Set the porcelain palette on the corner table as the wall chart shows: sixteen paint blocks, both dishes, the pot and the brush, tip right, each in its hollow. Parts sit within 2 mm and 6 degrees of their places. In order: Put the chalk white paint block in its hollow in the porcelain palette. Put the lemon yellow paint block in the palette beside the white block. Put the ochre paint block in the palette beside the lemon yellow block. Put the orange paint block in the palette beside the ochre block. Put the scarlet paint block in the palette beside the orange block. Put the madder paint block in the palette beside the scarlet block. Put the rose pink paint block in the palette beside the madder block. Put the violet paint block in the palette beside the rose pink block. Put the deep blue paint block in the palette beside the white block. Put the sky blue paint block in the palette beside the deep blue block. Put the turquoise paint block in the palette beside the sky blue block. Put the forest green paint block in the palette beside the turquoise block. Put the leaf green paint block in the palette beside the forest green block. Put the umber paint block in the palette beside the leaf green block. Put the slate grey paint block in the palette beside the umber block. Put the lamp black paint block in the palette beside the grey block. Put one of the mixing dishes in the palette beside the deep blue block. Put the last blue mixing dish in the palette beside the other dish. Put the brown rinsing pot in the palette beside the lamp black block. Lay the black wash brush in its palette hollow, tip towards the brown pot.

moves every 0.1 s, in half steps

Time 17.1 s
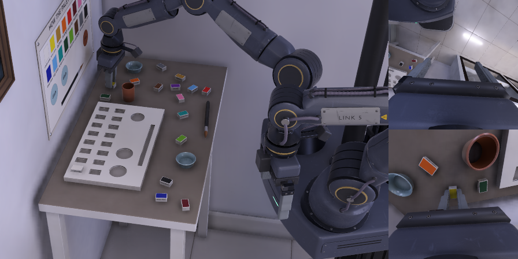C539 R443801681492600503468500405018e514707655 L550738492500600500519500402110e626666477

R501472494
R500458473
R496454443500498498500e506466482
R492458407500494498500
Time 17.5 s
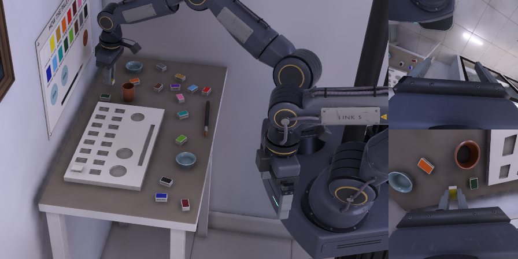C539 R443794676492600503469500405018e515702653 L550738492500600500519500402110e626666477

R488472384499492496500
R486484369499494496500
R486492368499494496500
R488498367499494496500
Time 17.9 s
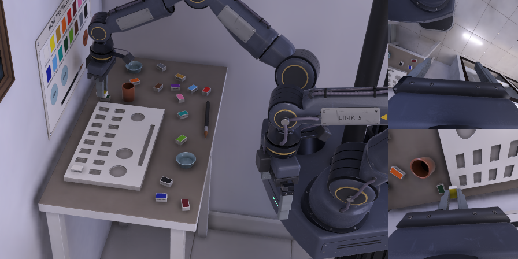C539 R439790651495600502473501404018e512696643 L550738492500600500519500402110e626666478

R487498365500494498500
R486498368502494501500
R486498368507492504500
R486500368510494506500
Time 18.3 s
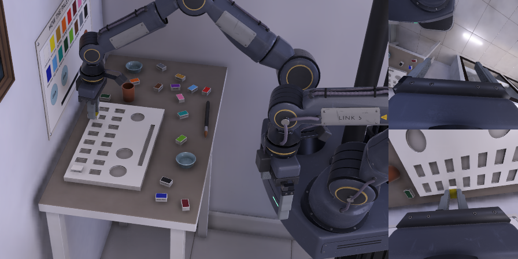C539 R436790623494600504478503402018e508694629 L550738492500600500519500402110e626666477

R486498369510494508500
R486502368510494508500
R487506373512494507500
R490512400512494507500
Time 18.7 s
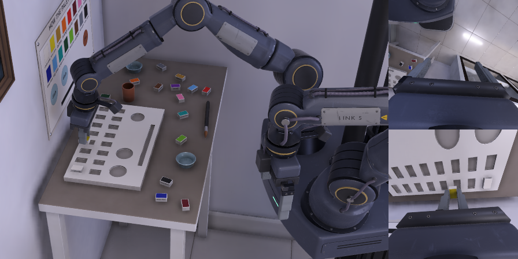C539 R433791596489599512482510402018e505696610 L550738492500600500519500402110e626666477

R494516434510494508500
R496516468506496507500
R500512492505498503500
R502506501502500501500
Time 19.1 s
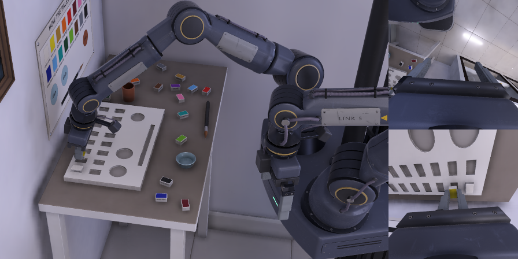C539 R432794587485597517484515402018e504698602 L550738492500600500519500402110e626666477

R502502501
hold
hold
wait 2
R501498504
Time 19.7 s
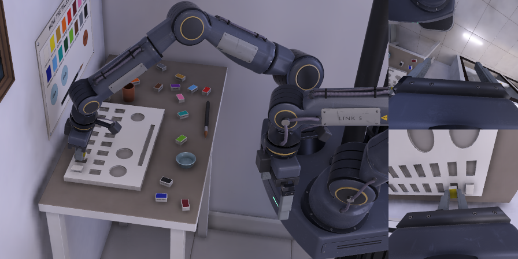C539 R432795587485597518484515402018e504698602 L550738492500600500519500402110e626666477

hold
hold
hold
R502508500500500500504
R502514500
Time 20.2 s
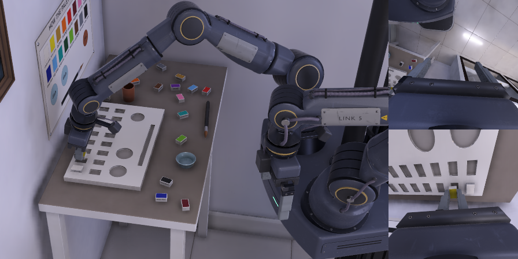C539 R432795587485597517484515402018e504698602 L550738492500600500519500402110e626666477

R504514499
R505504497496500499500
R505502497488500495500
R502502500480500493500
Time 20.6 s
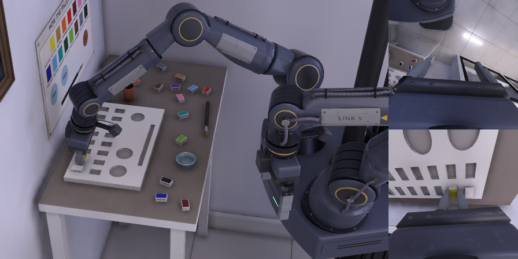C539 R432797586486598514484512402018e503699603 L550738492500600500519500402110e626666477

R500506502477500491500
R499506502482500492514
R500504502488500495500
hold
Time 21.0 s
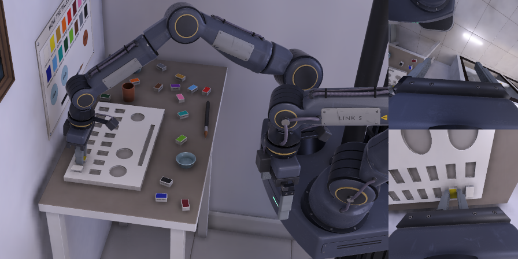C539 R432799587492600502484500401025e501702610 L550738492500600500519500402110e626666477

hold
hold
hold
R502486501
R503474505
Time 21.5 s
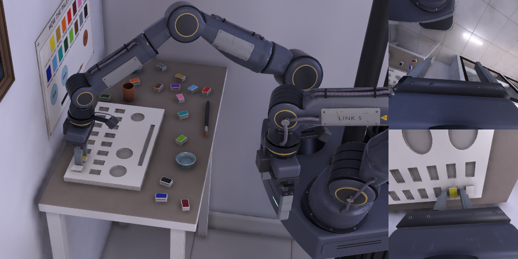C539 R432797587492600501484500401032e502702610 L550738492500600500519500402110e626666477

R514466521500504500500e514476521
R529468542500506498500
R547476573500508498500
R560488594498510499500
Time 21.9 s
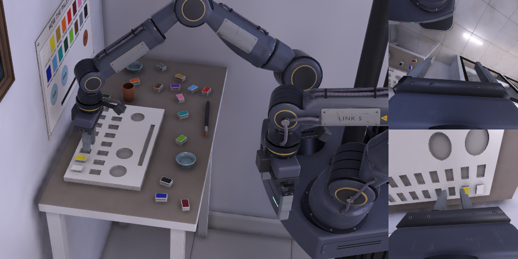C539 R439792597493600501480500402032e506694617 L550738492500600500519500402110e626666477

R568496607498512499500
R567498605500512498500
R567498605499510496500
R568500607499510496500
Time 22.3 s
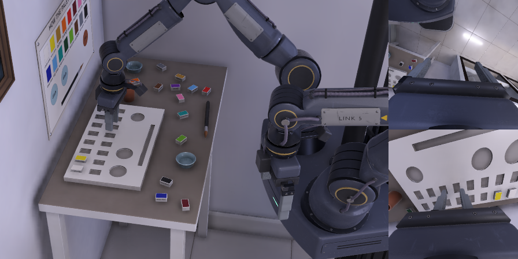C539 R452792619494600501472499404032e515685630 L550738492500600500519500402110e626666477

R565500605500510498500
R567498605500512498500
R567498605500512498500
R569498605499512496500
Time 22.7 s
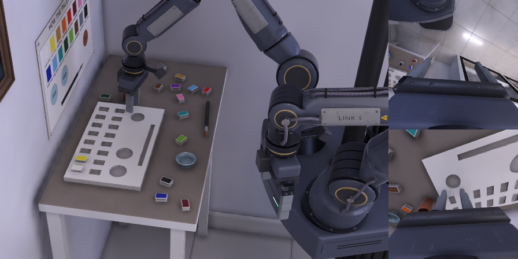C539 R466792641495600501465499407032e525680640 L550738492500600500519500402110e626666477

R569500603499510496500
R567500605500510498500
R568498607500510498500
R567498605500512498500
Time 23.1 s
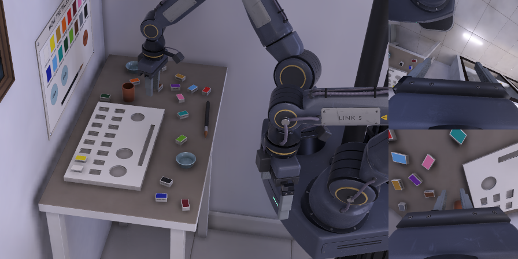C539 R480792663497600500458499409032e534677649 L550738492500600500519500402110e626666477

R567498605500512498500
R570500606501512498500
R567502605501510498500
R564506602499510496500
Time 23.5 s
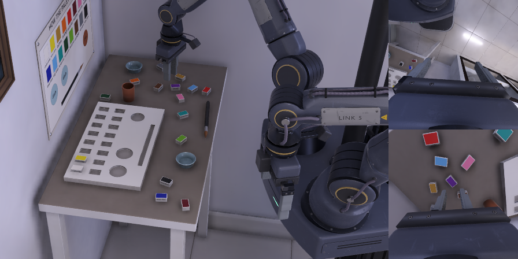C539 R493792684499600500451499413032e541677656 L550738492500600500519500402110e626666478

R553514580499510496500e517516537
R536518555500508498500e509516529
R518516524e501512514
R508512508502502500500
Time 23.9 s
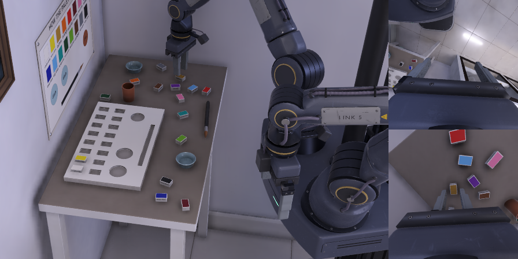C539 R500796694500600499447499415032e543681661 L550738492500600500519500402110e626666478

hold
R500500498
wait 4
R501498498
hold
R501498498
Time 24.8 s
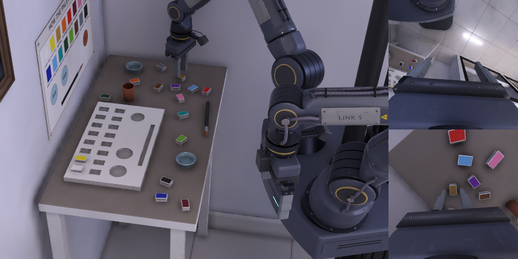C539 R499796694500600500447500416032e542681661 L550738492500600500519500402110e626666478

hold
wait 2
R502512500
R502526500
R502526500
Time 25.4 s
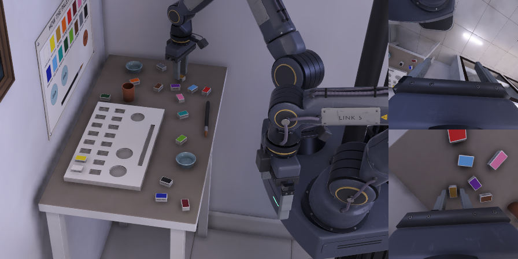C539 R499800694500600500447500416032e541682662 L550738492500600500519500402110e626666478

R501514498500500500468
R501506498
hold
R502498500
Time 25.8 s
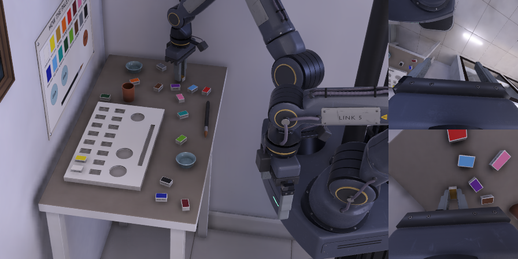C539 R499801694500600500447500416018e540684663 L550738492500600500519500402110e626666478

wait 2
R502496500
R502486500
R499474496
R486460477500498500500
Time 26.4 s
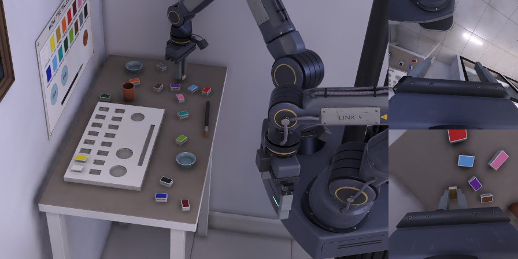C539 R499799694500600500446500416018e541682662 L550738492500600500519500402110e626666478

R470454454500494500500
R453460427500490500500
R437472404500488500500
R431484395500488500500
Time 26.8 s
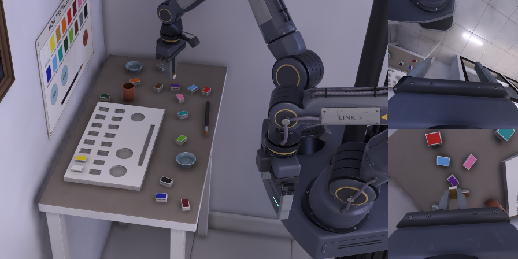C539 R490791680500600500452500412018e540678655 L550738492500600500519500402110e626666478

R430492394498488500500
R430496394498488500500
R431498396500488500500
R430500394500488502500
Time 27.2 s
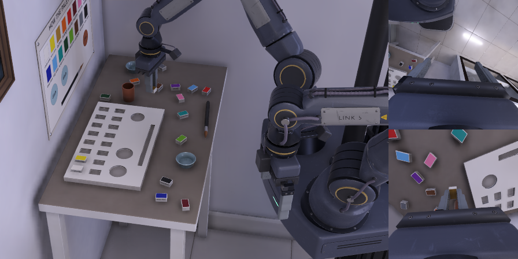C539 R475790659501600500459500409018e532678648 L550738492500600500519500402110e626666478

R428500392500488502500
R430498394500488500500
R430498394500488500500
R430498394503488503500e451526452
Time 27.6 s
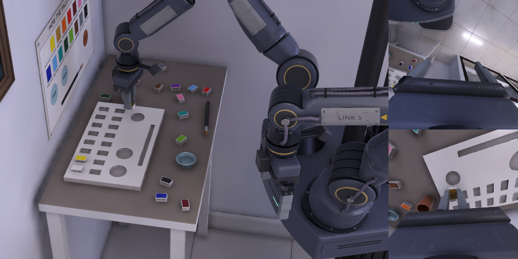C539 R460791636501600500467500405018e521683639 L550738492500600500519500402110e626666478

R431498396507488504500e451526444
R430498394510488506500e450530432
R428498392512488505500e450536424
R431502397512488505500
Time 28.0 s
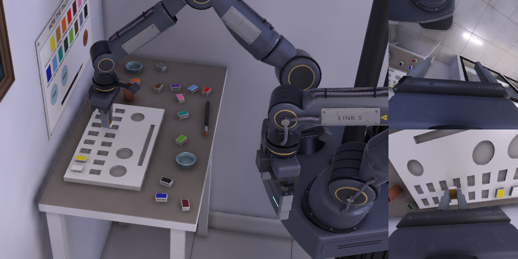C539 R446791615497600507475506403018e511689626 L550738492500600500519500402110e626666477

R433506397512488505500
R450514422512488505500
R466516447509490504500
R484516475507494502500
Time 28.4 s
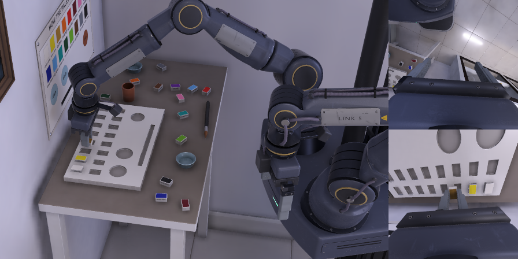C539 R434793598494599514483513402018e504698611 L550738492500600500519500402110e626666477

R494512491
R500506500
R500500502500500502500
hold
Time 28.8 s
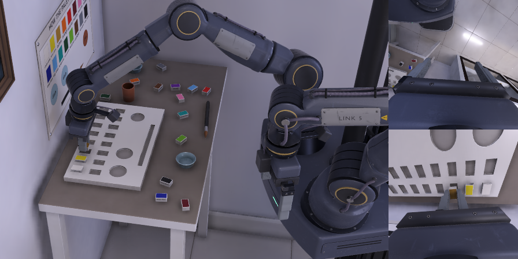C539 R433795597493598516484515402018e503700610 L550738492500600500519500402110e626666477

R502498501
R502500501500500500504
R502506501
R502512501
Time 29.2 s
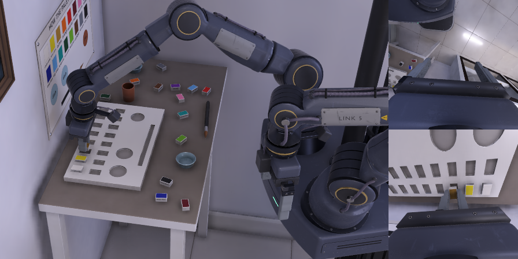C539 R433796597493598516484515402018e503700609 L550738492500600500519500402110e626666477

R506512499
R507508494498500499500
R505502495488500495500
R503502497480500493500
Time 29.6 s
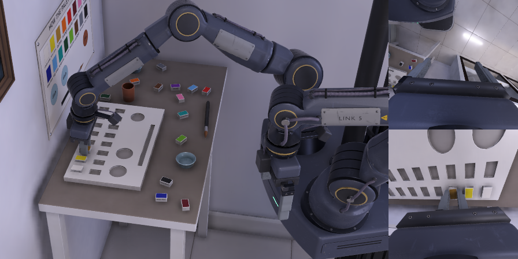C539 R434797596495599513484512402018e502701610 L550738492500600500519500402110e626666477

R500506500477500491500
R500508502482500492514
R500506500488500495500
hold
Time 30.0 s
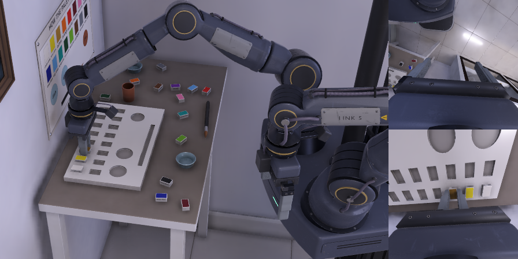C539 R434799596500600500485500401024e501704616 L550738492500600500519500402110e626666478

hold
hold
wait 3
R503500503
hold
